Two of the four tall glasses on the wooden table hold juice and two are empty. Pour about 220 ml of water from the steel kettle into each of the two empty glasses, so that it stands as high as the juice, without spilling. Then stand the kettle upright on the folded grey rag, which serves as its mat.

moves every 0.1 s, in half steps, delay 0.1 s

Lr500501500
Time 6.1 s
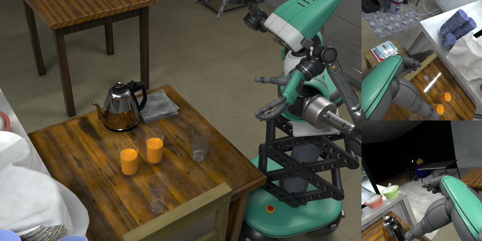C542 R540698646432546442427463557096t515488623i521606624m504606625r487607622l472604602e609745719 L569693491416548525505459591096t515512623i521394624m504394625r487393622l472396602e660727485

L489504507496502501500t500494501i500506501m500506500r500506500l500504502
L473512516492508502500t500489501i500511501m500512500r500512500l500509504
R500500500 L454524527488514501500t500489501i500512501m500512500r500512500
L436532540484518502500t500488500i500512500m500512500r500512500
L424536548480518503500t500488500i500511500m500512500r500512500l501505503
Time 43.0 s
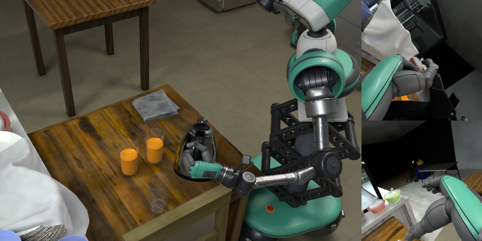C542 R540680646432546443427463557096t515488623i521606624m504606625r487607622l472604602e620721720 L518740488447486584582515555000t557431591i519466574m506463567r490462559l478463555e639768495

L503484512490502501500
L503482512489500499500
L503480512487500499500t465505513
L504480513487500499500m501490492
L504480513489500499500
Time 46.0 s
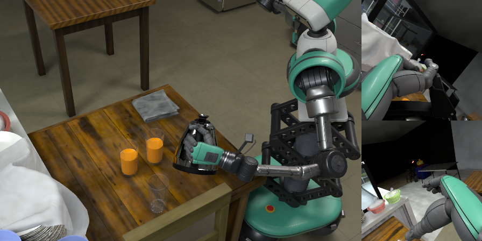C542 R540680646432546443427463557096t515488623i521606624m504606625r487607622l472604602e621721720 L519734496447508585581534547000t557431590i519466574m505463567r490462558l478463555e641762490

L503492503r499498499
Li504489484
L503492503
L502492501499500498500r500498499
hold
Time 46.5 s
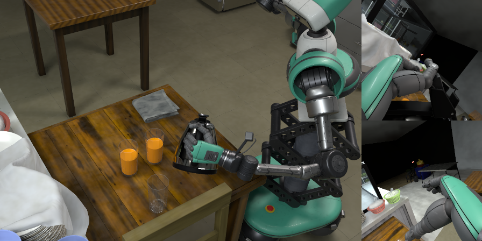C542 R540680646432546443427463557096t515488623i521606624m504606625r487607622l472604602e621721720 L519733496447508585581535547000t557431590i519466574m505463567r490462559l478463555e641762490

hold
hold
hold
hold
Li504490484m502490492
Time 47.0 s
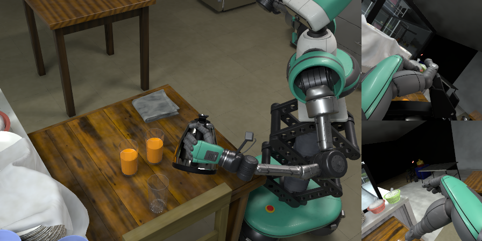C542 R540680646432546442427463557096t515488623i521606624m504606625r487607622l472604602e620721720 L519733496447508585581535547000t557431590i519466574m505463567r490462559l478463555e641762490

hold
hold
Lr501499498
hold
hold
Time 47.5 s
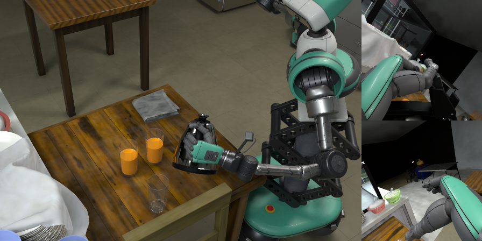C542 R540680646432546442427463557096t515488623i521606624m504606625r487607622l472604602e621721720 L519733496447508585581535547000t557431590i519466574m505463567r490462559l478463555e641762490

hold
Lm502490491
hold
Lr500499499
hold
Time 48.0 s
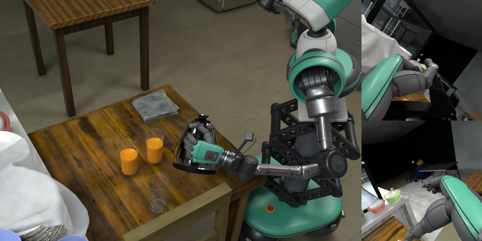C542 R540680646432546443427463557096t515488623i521606624m504606625r487607622l472604602e621721720 L519733496447508585581535547000t557431590i519466574m506463567r490462558l478463555e641762490

L503492503
hold
hold
Lr499498499
L502494501499500496500
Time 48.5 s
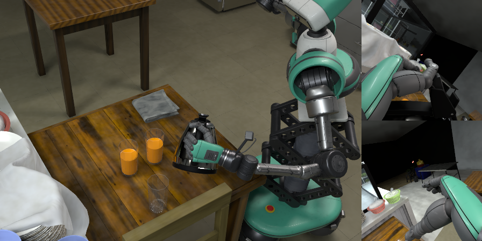C542 R540680646432546442427463557096t515488623i521606624m504606625r487607622l472604602e621721720 L519733496447508585581535547000t557431590i519466574m506463567r490462559l478463555e641762490

hold
L502492501
hold
hold
L504492501m501490492r500499498
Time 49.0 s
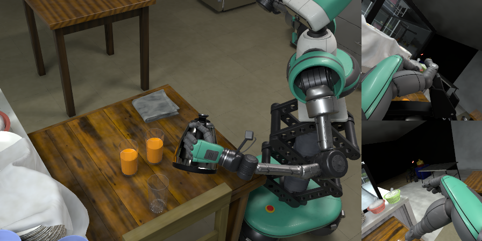C542 R540680646432546442427463557096t515488623i521606624m504606625r487607622l472604602e621721720 L519733496447509585581536546000t557431590i519466574m506463567r490462559l478463555e641762490

hold
L502492501
Lt466502512r501499499
L502492501
L502492501499500498500
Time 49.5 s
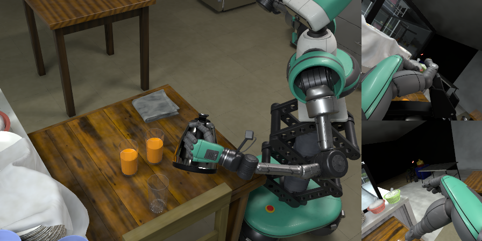C542 R540680646432546442427463557096t515488623i521606624m504606625r487607622l472604602e621721720 L519733496447509585581536546000t557431591i519466574m505463567r490462559l478463555e641762490

Lt465503512r500498499
Lm502490492
hold
hold
L503492503
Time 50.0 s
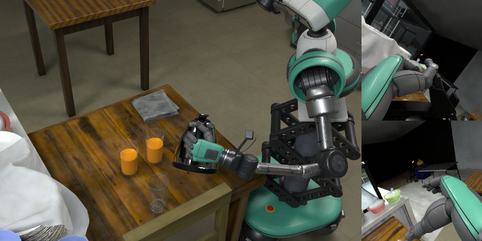C542 R540680646432546443427463557096t515488623i521606624m504606625r487607622l472604602e621721720 L519733496447510585581536546000t557431591i519466574m506463567r490462559l478463555e641762490

L503492503499500496500
hold
L504492501
hold
hold
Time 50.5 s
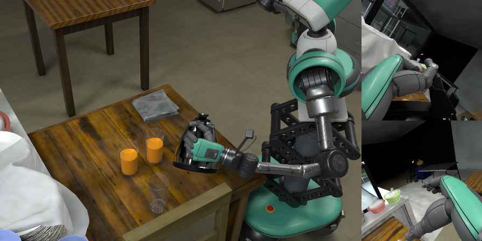C542 R540680646432546442427463557096t515488623i521606624m504606625r487607622l472604602e621721720 L519732497447510584581536546000t557431591i519466574m506463567r490462559l478463555e641762490

hold
L502492501r499499498
hold
L502492501499500498500
hold
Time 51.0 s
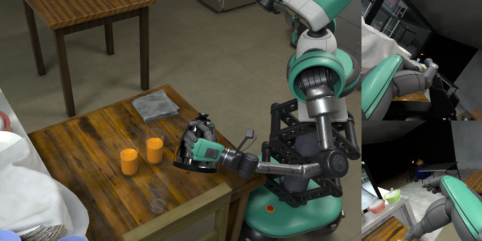C542 R540680646432546442427463557096t515488623i521606624m504606625r487607622l472604602e621721720 L519732497447510584581536546000t557431591i519466574m506463567r490462559l478463555e641762490

L502494501
Lr500499498
hold
Lr501498499
hold
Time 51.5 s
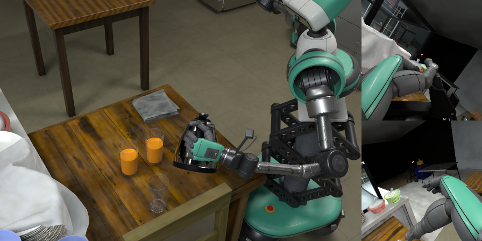C542 R540680646432546442427463557096t515488623i521606624m504606625r487607622l472604602e621721720 L519732497447511584581537546000t557431591i519466574m506463567r490462558l478463555e641762490

Li504490483
hold
Lt465504512m501490491
L503492503499500496500
L504490505
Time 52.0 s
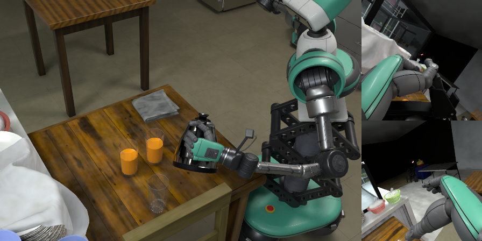C542 R540680646432546442427463557096t515488623i521606624m504606625r487607622l472604602e621721720 L519732497447511584581537546000t557431590i519466574m505463567r490462559l478463555e641762490

L504488505497500497500r500499498
L504486505496500499500t466503512
L504488505496500499500
L504490505m502490492
L503492503
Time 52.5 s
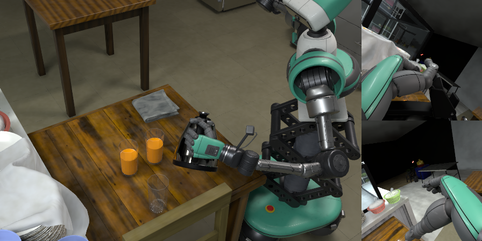C542 R540680646432546442427463557096t515488623i521606624m504606625r487607622l472604602e621721720 L519731498447514584581539544000t557431590i519466574m505463567r490462558l478463555e642761489

Lr499498499
L502492501499500496500
Ll499496493
hold
Li505490484
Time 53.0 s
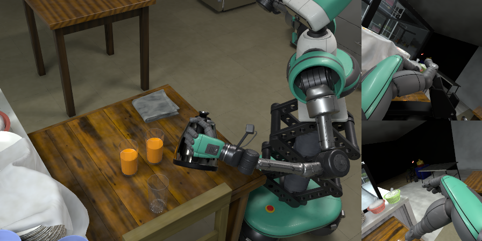C542 R540680646432546442427463557096t515488623i521606624m504606625r487607622l472604602e621721720 L519731498447514584581539544000t557431590i519466574m505463567r490462559l478463555e642760489

L502492501499500498500r500499499
Lt466503512
hold
Li504490484r501499498
hold
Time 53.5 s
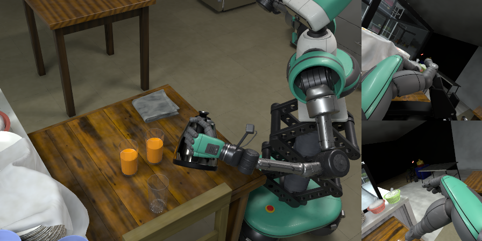C542 R540680646432546442427463557096t515488623i521606624m504606625r487607622l472604602e621721720 L519730499447514584581539544000t557431590i520466574m506463567r490462559l478463555e642760489

L503492503
hold
hold
L504494501499500496500
Lr500498499
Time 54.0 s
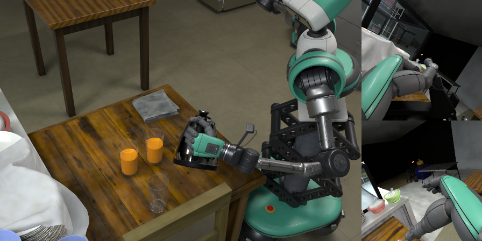C542 R540680646432546442427463557096t515488623i521606624m504606625r487607622l472604602e621721720 L519730499447515584581539544000t557431590i520466574m506463567r490462558l478463555e642760489

L502492501499500498500
hold
L502494501499500498500
L502494501
hold
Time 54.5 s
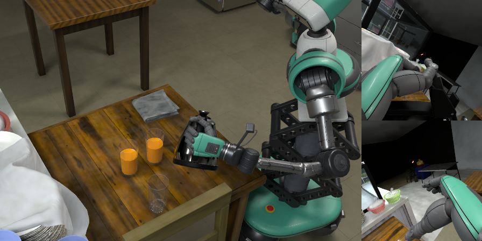C542 R540680646432546442427463557096t515488623i521606624m504606625r487607622l472604602e621721720 L519730499447515584581540544000t557431590i520466574m506463567r490462559l478463555e642760489

L502492501499500496500r499499499
hold
hold
hold
hold
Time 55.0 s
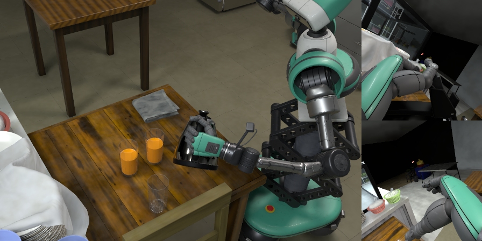C542 R540680646432546442427463557096t515488623i521606624m504606625r487607622l472604602e621721720 L519730499447516584581540543000t556431590i520466574m506463567r490462559l478463555e642760488

hold
Lt466503513r500499498
hold
Lr501498498
L504492501499500498500
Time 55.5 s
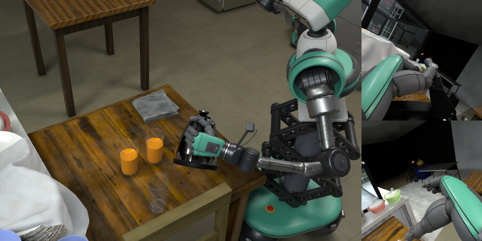C542 R540680646432546442427463557096t515488623i521606624m504606625r487607622l472604602e621721720 L519730499447516584581540543000t557430590i520466574m506463567r490462558l478463555e642760488

L503492503
L503492503
L503492503499500498500
Lt465504513r500499499
hold
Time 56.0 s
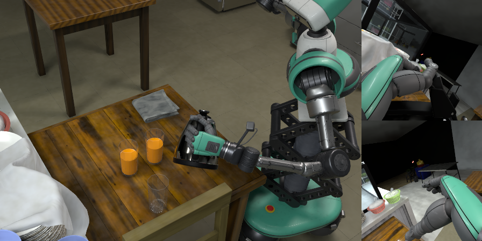C542 R540680646432546442427463557096t515488623i521606624m504606625r487607622l472604602e621721720 L519729500447516583581541543000t557430590i520466574m506463567r490462559l478463555e642760488

L502494499499500496500
L502494501
Lt465504512i503490483
L502494501499500498500
Ll500495492
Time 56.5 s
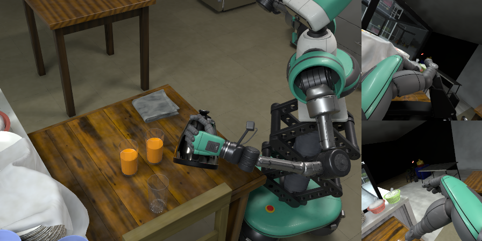C542 R540680646432546442427463557096t515488623i521606624m504606625r487607622l472604602e621721720 L519729500447517583581541543000t556431590i519466574m506463567r490462559l478463555e642759488

hold
hold
Lr499498499
hold
Ll499496492
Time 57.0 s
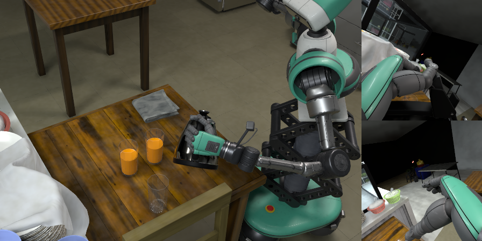C542 R540680646432546442427463557096t515488623i521606624m504606625r487607622l472604602e621721720 L519729500447517583581541543000t556431590i519466574m506463567r490462559l478463555e642760488

Li504490484m501490492
hold
Lr500499498
L503492503l499496493
L504490505498500499500
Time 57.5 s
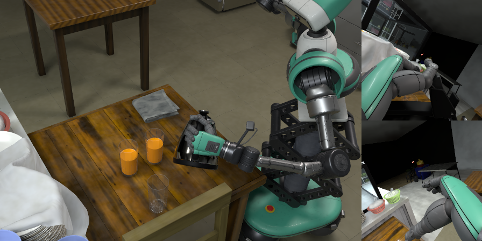C542 R540680646432546442427463557096t515488623i521606624m504606625r487607622l472604602e621721720 L519729500447517583581541543000t556431590i519466574m505463567r490462559l478463555e642760488

L503488503r501499499
L503490503497500497500
hold
Li505490483
L504492501499500498500r500498499
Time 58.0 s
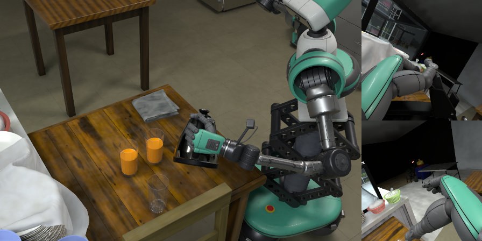C542 R540680646432546442427463557096t515488623i521606624m504606625r487607622l472604602e621721720 L519729500447518583581542542000t556431590i519466574m505463567r490462559l478463555e642759488

hold
Lm502490492
L502496499
L500506492507500496500
L499518482517500495500t466505513
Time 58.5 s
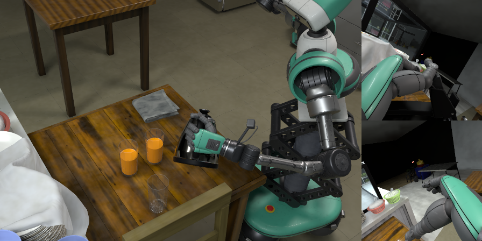C542 R540680646432546442427463557096t515488623i521606624m504606625r487607622l472604602e621721720 L520729500447518583580542542000t556431590i520466574m506463567r490462559l478463555e642759488

L499524475521500494500i504490483r500499498
L499522473523500494500
L499518475523500494500t466504513
L499516480521500494500e499504502
L501508487515500496500e501498498
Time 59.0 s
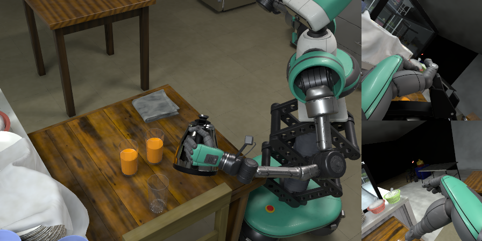C542 R540680646432546443427463557096t515488623i521606624m504606625r487607622l472604602e620721720 L519736493448502585582529550000t556431590i520466574m506463567r490462559l478463555e640764492

hold
hold
hold
hold
hold
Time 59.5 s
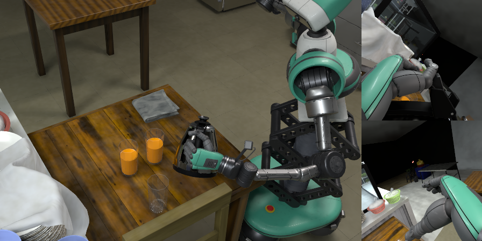C542 R540680646432546442427463557096t515488623i521606624m504606625r487607622l472604602e620721720 L519736493448500585582528550000t556431590i520466574m506463567r490462559l478463555e640764492

hold
hold
hold
Ll500495492
hold
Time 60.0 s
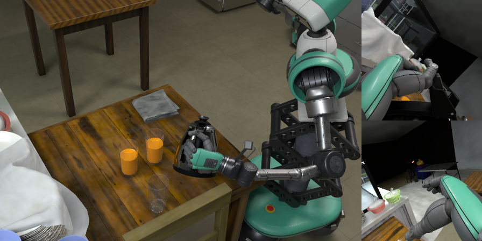C542 R540680646432546442427463557096t515488623i521606624m504606625r487607622l472604602e620721720 L519736493448500585582528550000t556431590i520466574m506463567r490462559l478463555e640764492

Lr499498499
Li503490483
hold
hold
Lm501490491r500499499l499496493
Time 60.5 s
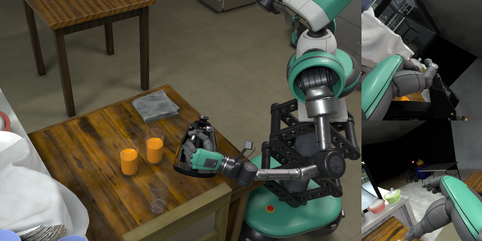C542 R540680646432546442427463557096t515488623i521606624m504606625r487607622l472604602e620721720 L519736493448500585582528550000t556431590i519466574m506463567r489462559l478463555e640764492

hold
hold
Lt466504513
Li504490483r501499499
Lm502490492
